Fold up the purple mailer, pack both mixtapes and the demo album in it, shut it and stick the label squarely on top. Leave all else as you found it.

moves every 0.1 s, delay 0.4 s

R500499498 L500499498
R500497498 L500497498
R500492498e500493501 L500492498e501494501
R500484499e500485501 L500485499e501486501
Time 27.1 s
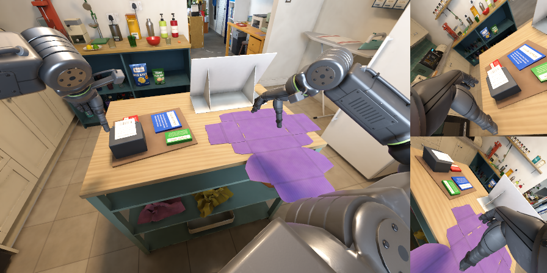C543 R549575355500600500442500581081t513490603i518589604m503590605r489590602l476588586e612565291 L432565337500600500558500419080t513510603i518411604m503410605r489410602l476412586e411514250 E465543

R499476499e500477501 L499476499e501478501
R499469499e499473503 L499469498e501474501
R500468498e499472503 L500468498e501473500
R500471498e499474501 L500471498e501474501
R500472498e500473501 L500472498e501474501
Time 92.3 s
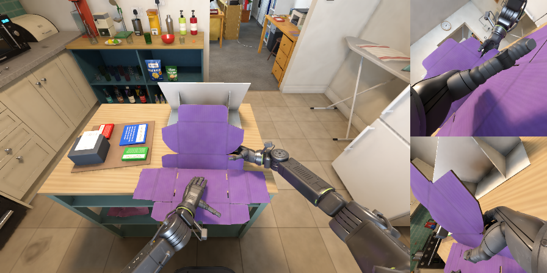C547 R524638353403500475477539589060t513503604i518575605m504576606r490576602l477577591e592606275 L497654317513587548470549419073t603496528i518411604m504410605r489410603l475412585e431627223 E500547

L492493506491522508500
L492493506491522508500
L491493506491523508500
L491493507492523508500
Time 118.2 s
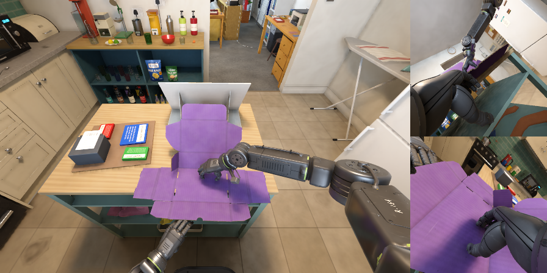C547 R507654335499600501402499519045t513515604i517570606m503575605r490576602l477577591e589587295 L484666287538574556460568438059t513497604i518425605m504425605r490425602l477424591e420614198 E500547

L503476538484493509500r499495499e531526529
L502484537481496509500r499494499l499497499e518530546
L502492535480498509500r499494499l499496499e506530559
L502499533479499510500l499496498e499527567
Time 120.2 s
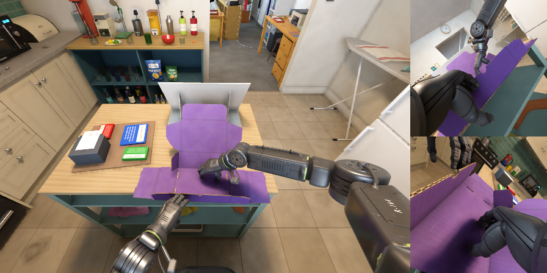C547 R506654335499600501402499519046t513515604i517572606m503575605r490576602l477577591e589587295 L481646298521587544465549420059t513497604i518425605m504425605r489419602l477424591e426615196 E500547

hold
hold
R503506498t500489501i501504500 L499501500
R503504498t500487501i501506500m500503500r500503500l500502499 L497501500500500501500
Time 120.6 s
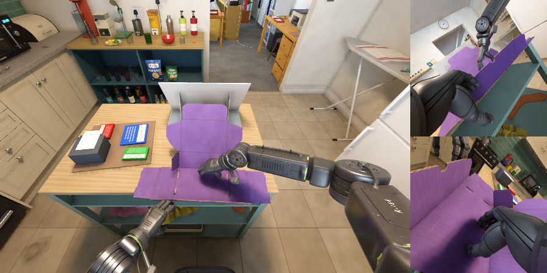C547 R507654335499600501402499519046t513515604i517571606m503574605r490576602l477577591e590587295 L470648293525589538464544418059t513497604i518425605m504425605r489423602l477424591e413608195 E500547

R503499498t500481500i501510500m500509500r500508500l500506497 L493502500499501501500
R504495497501500500500t500476499i500513499m500514500r500512500l500507497 L490502499499501502500
R504492494504499500500t500479498i500509499m500512500r500509500 L487503498499502502500
R502490489509498499500i500507498r500507500l499506497 L486503498499501503500
R501492481515495499500t500496499i500503499l499505497 L485503497499502503500
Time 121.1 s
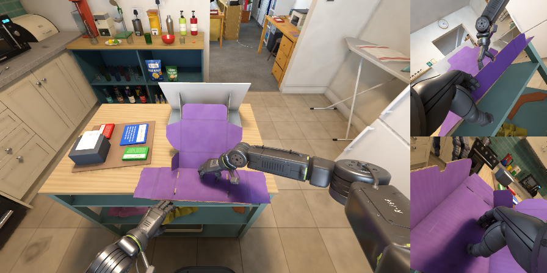C547 R507654335499600501402499519047t513515604i517573606m503575605r490576602l477577591e589587295 L470648293524589537464544418059t513497604i518425605m504425605r489424602l477424591e412607195 E500547

R501496476520494498500 L485503498
R502498473522493498500 L485503498499502503500
R502500473523493498500 L485503498
R502503476520494499500 L485503498499502503500
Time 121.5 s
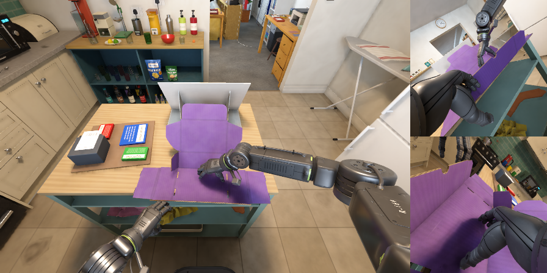C547 R507653333500600503402499519081t513491604i518586605m503588605r490587602l477583588e591586293 L466648292523590536462543418059t513497604i518425605m504425605r489424602l477424591e407604196 E500547

R501507480517495499500 L485503498
R501512487511497499500 L486502501499502503500
R500515493 L488502506499503502500
R500512498 L492499518500506502500
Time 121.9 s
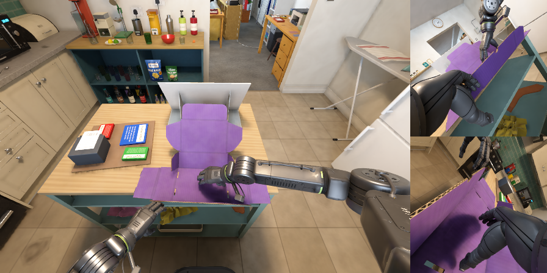C547 R508651326501596528401498511081t513489603i518589604m503589605r490590602l477585587e597588287 L460650292521592534459540418059t513497604i518425605m504425605r489424602l477424591e402601197 E500547

R500508499 L495497530500509501500
L498495537500514500500
L500496539500517500500
Rt503501501 L502498535500519500500
